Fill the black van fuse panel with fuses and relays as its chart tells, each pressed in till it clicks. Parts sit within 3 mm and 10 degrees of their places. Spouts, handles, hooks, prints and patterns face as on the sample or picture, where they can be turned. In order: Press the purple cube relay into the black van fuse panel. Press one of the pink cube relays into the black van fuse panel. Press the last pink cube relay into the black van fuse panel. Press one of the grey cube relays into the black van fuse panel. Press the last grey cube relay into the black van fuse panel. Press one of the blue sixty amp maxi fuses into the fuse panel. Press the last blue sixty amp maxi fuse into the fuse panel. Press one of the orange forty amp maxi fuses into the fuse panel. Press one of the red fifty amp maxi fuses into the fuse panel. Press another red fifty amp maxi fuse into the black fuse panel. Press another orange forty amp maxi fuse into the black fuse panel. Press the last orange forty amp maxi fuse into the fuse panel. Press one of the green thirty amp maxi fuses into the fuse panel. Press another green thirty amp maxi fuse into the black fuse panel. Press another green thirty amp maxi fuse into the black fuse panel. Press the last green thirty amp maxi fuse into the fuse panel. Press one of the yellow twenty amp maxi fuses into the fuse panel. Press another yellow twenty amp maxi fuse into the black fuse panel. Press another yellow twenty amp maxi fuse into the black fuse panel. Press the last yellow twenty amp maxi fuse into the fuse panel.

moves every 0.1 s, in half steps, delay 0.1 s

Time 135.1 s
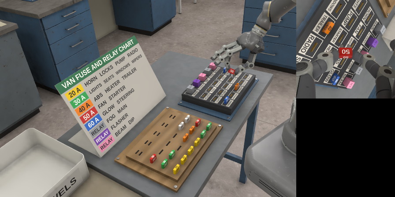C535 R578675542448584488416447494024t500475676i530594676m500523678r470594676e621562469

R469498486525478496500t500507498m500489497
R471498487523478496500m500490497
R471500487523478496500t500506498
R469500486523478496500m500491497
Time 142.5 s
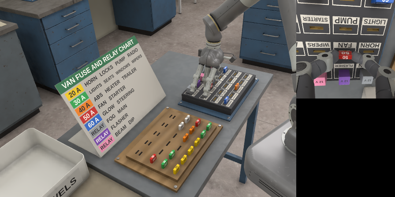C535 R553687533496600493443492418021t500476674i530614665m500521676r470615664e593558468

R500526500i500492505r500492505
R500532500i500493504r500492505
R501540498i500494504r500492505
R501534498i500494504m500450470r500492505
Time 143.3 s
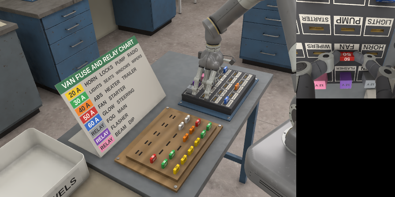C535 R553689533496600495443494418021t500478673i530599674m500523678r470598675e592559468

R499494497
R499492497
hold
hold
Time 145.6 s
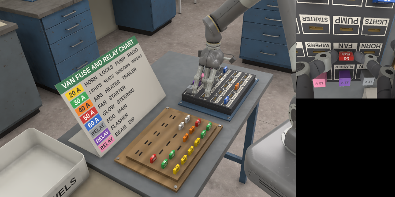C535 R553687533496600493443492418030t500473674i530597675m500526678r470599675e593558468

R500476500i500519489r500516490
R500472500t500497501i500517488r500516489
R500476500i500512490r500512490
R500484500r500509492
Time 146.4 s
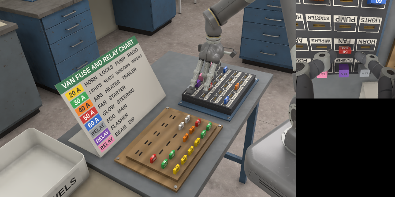C535 R553680533496600493443492418036t500470675i530616664m500529678r470620661e593556465

Rr500505496
hold
R500502500i500505496
Ri500505496
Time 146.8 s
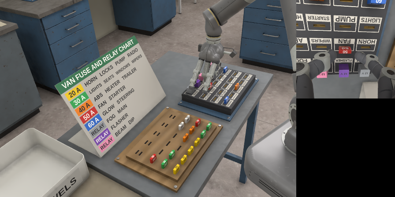C535 R553681533496600493443492418036t500469675i530621661m500529678r470625657e593556465

R500502500i500504496
hold
Ri500503497
hold
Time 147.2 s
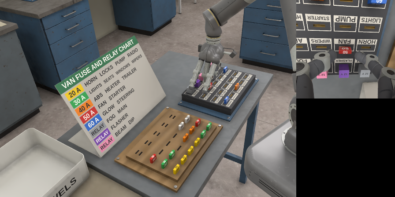C535 R553681533496600493443492418036t500469675i530621660m500529678r470625657e593556465

R500500500500504500500t500504501i500504497m500495500
R500498500500510500500
R500496500500518500500t500504500m500495500
R501496498500528500500t500505500m500495500
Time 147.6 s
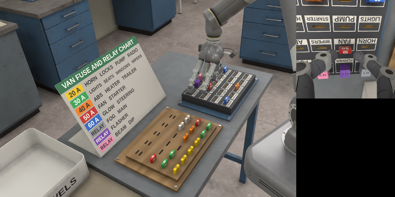C535 R553681533495600494436492423029t500473676i530624657m500525678r470625657e593556464

R501498498499532502500t500509497i500498502m500488496r500497502
R500498500499534502500t500503500i500500499m500497500r500499500
R500498500500534500500t500508498i500497502m500488496r500498502
R500498500500532500500t500498501i500500499m500503502r500502498
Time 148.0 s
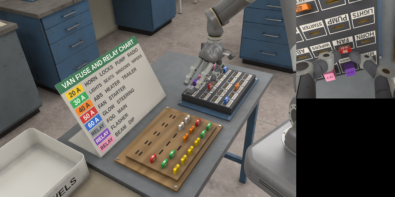C535 R553680533493600495419491442016t500478675i530621660m500517677r470623658e592555463

R500498500500532500500t500499501i500505496m500503501
R500498500502534501500i500505496r500501499
R500500500502534501500i500505496
R501498498499534502500i500504497
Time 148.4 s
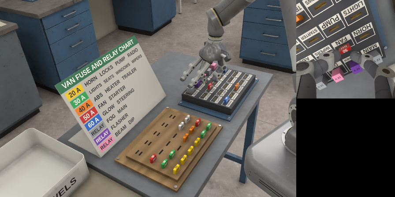C535 R553680533492600498407491465019t500477676i530623659m500520678r470625657e591553461

R500500500499532502500i500502498
R500500500500532500500
R501498498500534500500
R500498500500534500500i500502498
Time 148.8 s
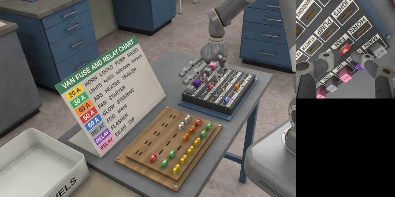C535 R553680533491600500401491491019t500477676i530622659m500520678r470625657e589552459

R500500500500532500500i500503497
R500502500500532500500
R501500498499532502500
R501500498499532502500
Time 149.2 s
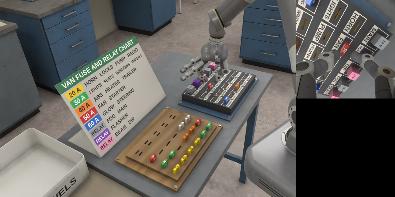C535 R553680533490600502402490516019t500477676i530622659m500520678r470625657e588552458

R502500501500534500500
R500500500500534500500
R500500500500534500500
R498500499500532500500
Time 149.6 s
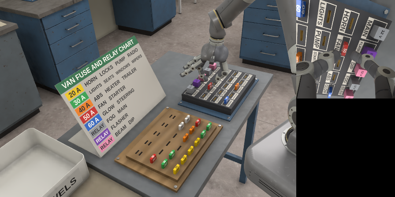C535 R553680533491599504410490542019t500477676i530622659m500520678r470625657e586551456

R498504499500528500500
R500506500500522500500
R502512501500514500500
R500516500
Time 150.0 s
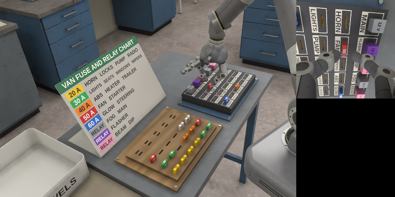C535 R553681533492599506418490557019t500477676i530622659m500520678r470625657e584551456

R499518497
R500518500
R500516500
R500512500
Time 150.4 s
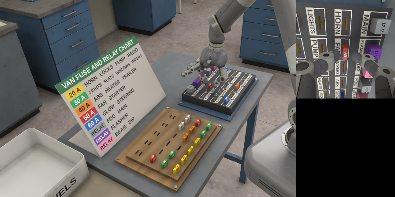C535 R553685533492599505418490557019t500477676i530622659m500520678r470625657e583553458

hold
hold
R500500500
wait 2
Rt500505500i500503498m500496500
hold
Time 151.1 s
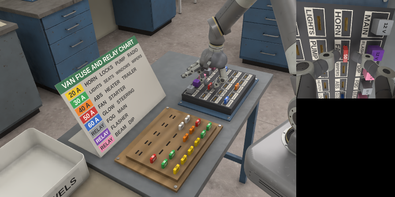C535 R553686533492599506418490557019t500477676i530622659m500520678r470625657e583553458

Rt500505500m500496500
Rt500505500m500496500
Rt500505500m500496500
Rt500505500m500496500
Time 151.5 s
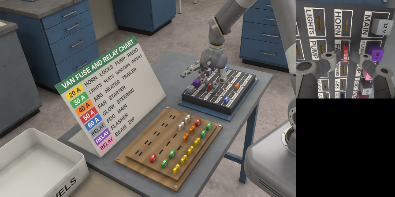C535 R553686533492599506418490557009t500483676i530624657m500515678r470625657e583553458

Rt500502500m500496500
Rt500512494i500497503m500481491r500497503
Rt500525487i500493506m500463478r500493506
Rt500535478i500493506m500451464r500493506
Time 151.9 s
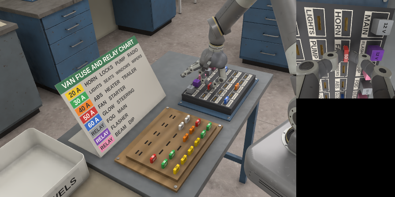C535 R553686533492599506418490557004t500486676i530624658m500513678r470624658e583553458

R500496500t500533479i500492506r500492506
R500492500t500533479i500492506r500492506
R500486500t500533480i500492506m500451465r500492506
R500482500t500532481i500492505r500492505
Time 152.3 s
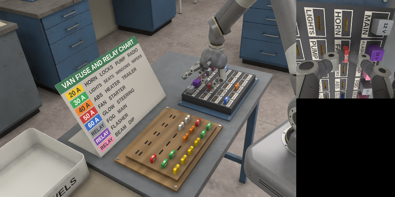C535 R553685533492599506418490557001t500488674i530614665m500512677r470614665e583552457

R500484500i500492505r500492505
R500488500i500492505r500492505
R500492500i500492505r500492505
Ri500492505r500492504
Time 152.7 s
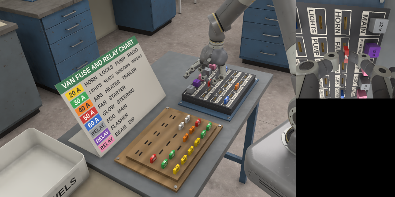C535 R553682533492599506418490557001t500488674i530605671m500512677r470605671e584551456

hold
hold
R500510500i500499500r500496502
R501522498
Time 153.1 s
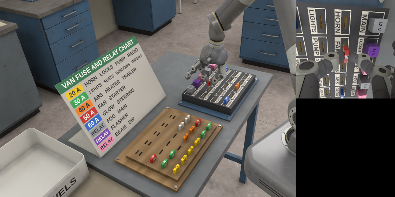C535 R553682533492599506418490557001t500488674i530598676m500512677r470598675e584552456

R501526498
R500522500i500498500
R500522500
R500528500i500497501
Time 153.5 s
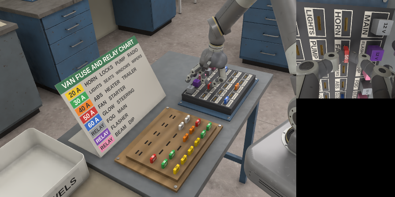C535 R553687533491599506418490557001t500488674i530597675m500512677r470595676e583553459

R500534500500500500500
R501540498
R500534500
R500532500
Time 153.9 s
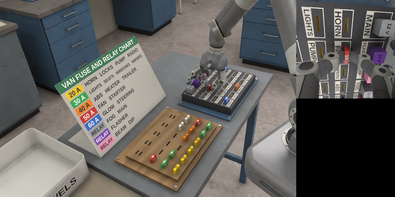C535 R553689533491599507418489557001t500488674i530595676m500513676r470595676e583554460

R500518500
R500504500
R500498500
R500496500
